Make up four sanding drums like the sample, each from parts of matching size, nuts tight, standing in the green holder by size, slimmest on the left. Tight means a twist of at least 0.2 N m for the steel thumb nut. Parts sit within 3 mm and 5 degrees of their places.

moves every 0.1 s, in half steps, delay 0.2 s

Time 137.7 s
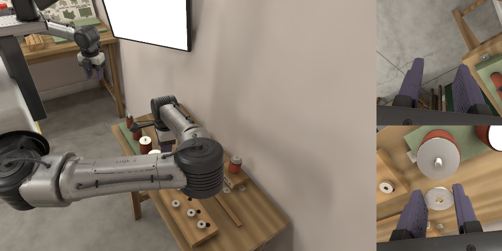C543 R486684415500600500469500595034e512616338 L407670499500600500597500477039e328624523

R423496582e474494604
R425498582e467500603
R430506577e464506596
R439512568
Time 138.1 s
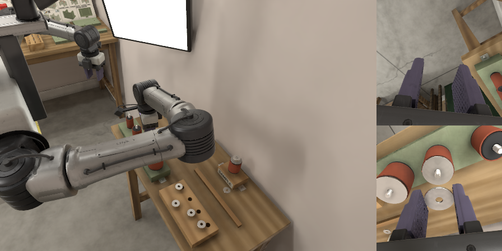C543 R468683435500600499470501595034e506616366 L407670499500600500597500477039e328624523

R454520549
R473524529
R488518512
hold
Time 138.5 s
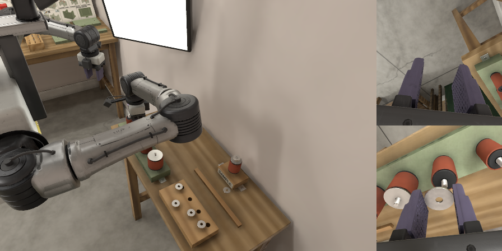C543 R458686445500600500469500595034e501618378 L406670499500600500597500477039e328624523

hold
hold
R502506500502500500500
R502512500
R500514498502500500500
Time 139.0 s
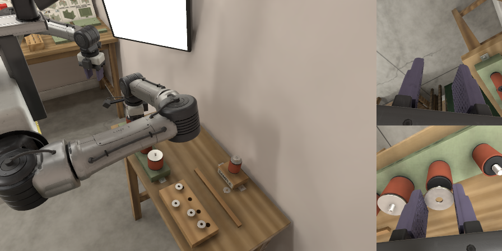C543 R457687446500600500470500595034e500619380 L407670499500600500597500477039e328624523

R500512500
R500516500
R500518500
R500516500
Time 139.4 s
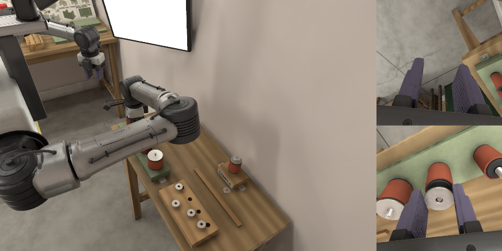C543 R457690446500600501469499595034e500621380 L406670499500600500597500477039e328624523

R500510500
hold
R500502500
hold
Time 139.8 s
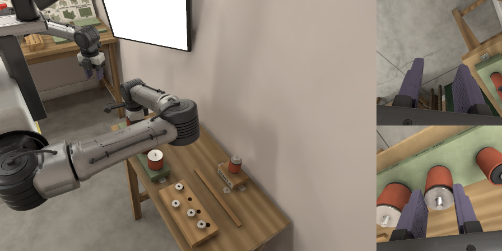C543 R457693446500600501469499595034e500623380 L406670499500600500597500477039e328624523

hold
R500502500500500500510
hold
hold
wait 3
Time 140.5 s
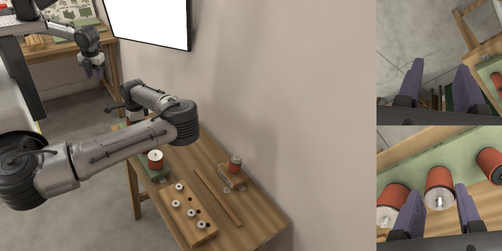C543 R457693446500600501469499595044e500623380 L406670499500600500597500477039e328624523

R500488500500504500500
R500466500500508500500
R500452500500518500500
R502452500500530500500
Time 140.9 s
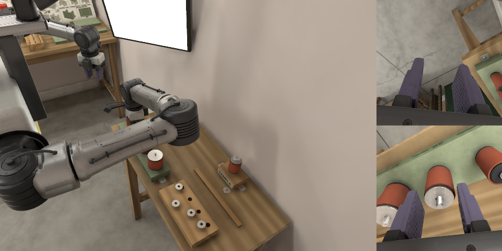C543 R457690446500600501472499596044e500622380 L406670499500600500597500477039e328624523

R502454500500536500500e499462494
R504454497500538500500e499464494
R506454497500540500500e500466490
R509456494500540500500e502472487
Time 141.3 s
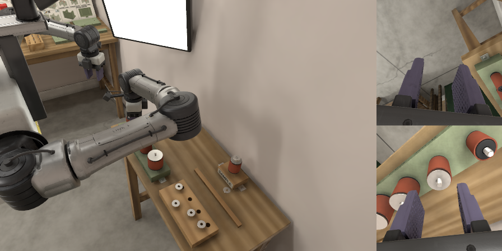C543 R458681446501600501493499600044e500616379 L406670499500600500597500477039e328624523

R514458489498538500500
R522460486498538500500
R527468483500540500500
R531474480500540500500
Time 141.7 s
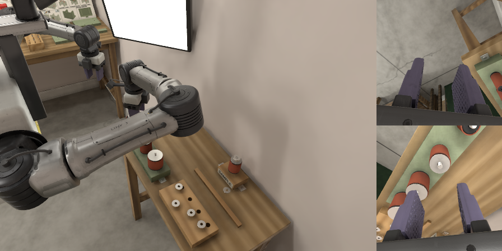C543 R460672444501600501521499598044e501610376 L406670499500600500597500477039e328624523

R534482476500538500500
R536488475500538500500
R538494475500540500500e512488463
R538498475500538500500e510488464
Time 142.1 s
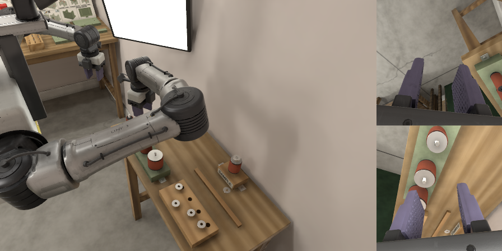C543 R467667440501600501549499587044e503606369 L406670499500600500597500477039e328624523

R538500475500538500500
R540502473498538500500
R540502473498540500496
R538502475500540500500
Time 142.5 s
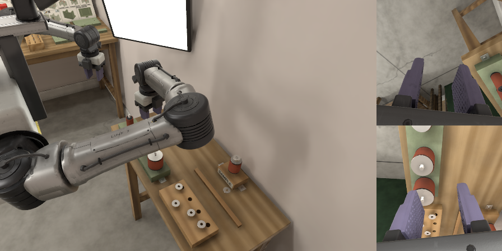C543 R475667434501600501571499570044e505605361 L406670499500600500597500477039e328624523

R538502475500538500500
R538502475500538500500
R540502475500540500500e506494466
R540502475500538500500
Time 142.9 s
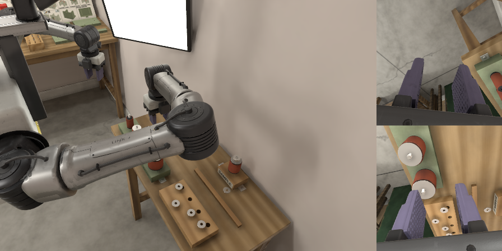C543 R483667429501600500588499547040e507605353 L406670499500600500597500477039e328624523

R538502475500538500500
R538504475500538500500
R538502475500540500500
R538502475500540500500
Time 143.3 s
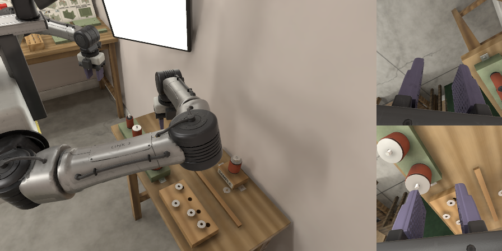C543 R491668423501600500598499520040e509604346 L407670499500600500597500477039e328624523

R540502473500538500500
R540502475500538500500e501496469
R538502475500540500500e499494474
R538502475500540500500
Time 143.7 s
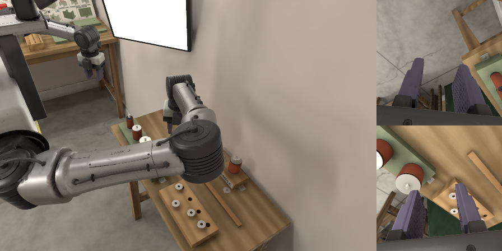C543 R500668418500600500600500491040e510605339 L406670499500600500597500477039e328624523

R538502475500538500500
R540502475500538500500
R540502475500538500500
R538502473500538500500
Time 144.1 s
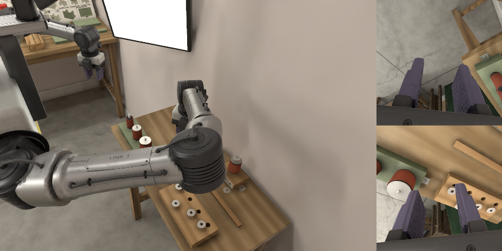C543 R508669412500600500593500463040e510605333 L406670499500600500597500477039e328624523

R538502473500540500500
R538502475500540500500e498496478
R538502475500538500500
R538502475500538500500
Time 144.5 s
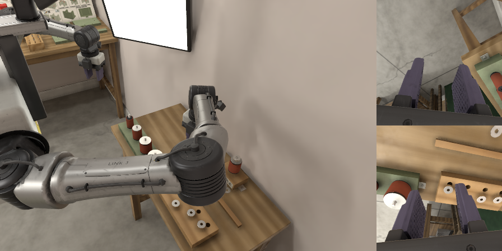C543 R516669407500600500578500437040e510606327 L406670499500600500597500477039e328624523

R540502475500540500500
R538502475500538500500
R545506470500534498500
R558514461500526498500
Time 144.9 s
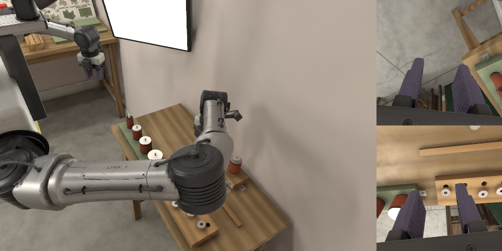C543 R524669401500600500557500418040e509606323 L406670499500600500597500477039e328624523

R564536458500516500500e500518480
R562564459e504530487
R547586469e505540495
R531602480e507548503
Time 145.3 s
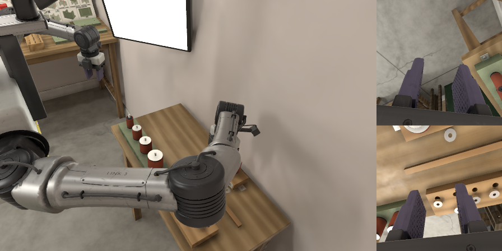C543 R538677392500600500543500410040e510611318 L407670498500600500597500477039e328624523

R514606489e508552513
R506600497e507548517
R502584500e505542515
R500564500e502530512
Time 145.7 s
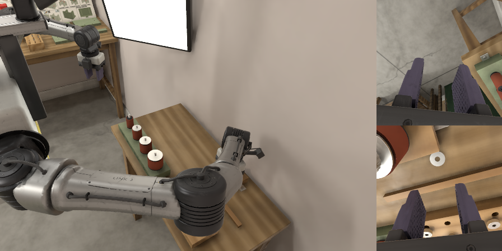C543 R542698389500600500543500410040e511621320 L406670499500600500597500477039e328624523

R500540500
R500516500
hold
hold
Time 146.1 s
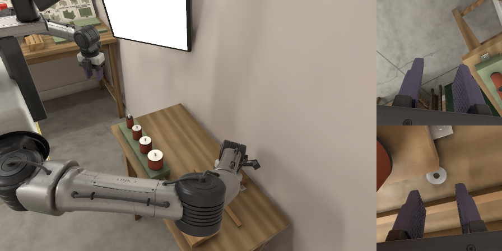C543 R542708389500600500543500410040e512626322 L406670498500600500597500477039e328624523

hold
R502516502
R505532503
R503536504
R502528502
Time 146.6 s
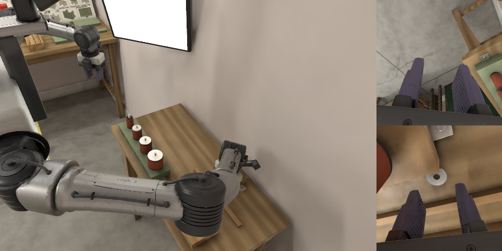C543 R543709389500600500543500410040e512627323 L407670498500600500597500477039e328624523

hold
hold
R500502500
R500502500500500500477
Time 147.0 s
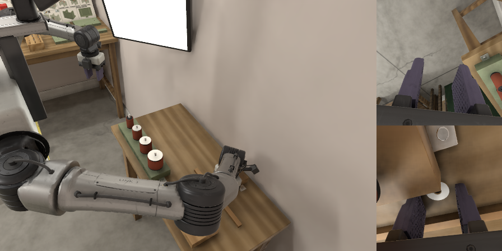C543 R543715390500600500543500410040e512630325 L406670499500600500597500477039e328624523

hold
hold
hold
hold
hold
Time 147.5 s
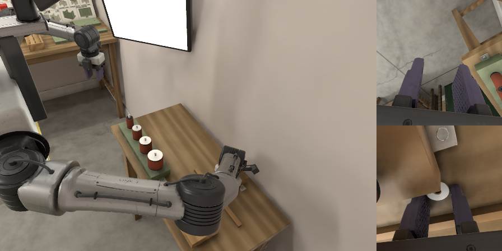C543 R543715390500600500543500410026e512630325 L407670499500600500597500477039e328624523

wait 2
R498474500
R498444500
R496412503e497448480
R491398506
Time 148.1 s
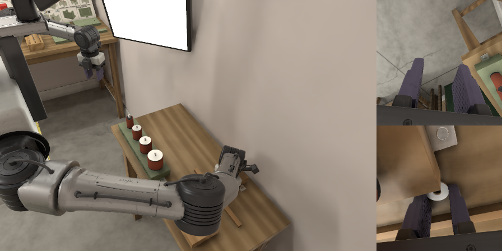C543 R543713390500600500543500410025e512629324 L406670499500600500597500477039e328624523

R482390513
R471394521
R458400530e495448505
R444414540e494448513
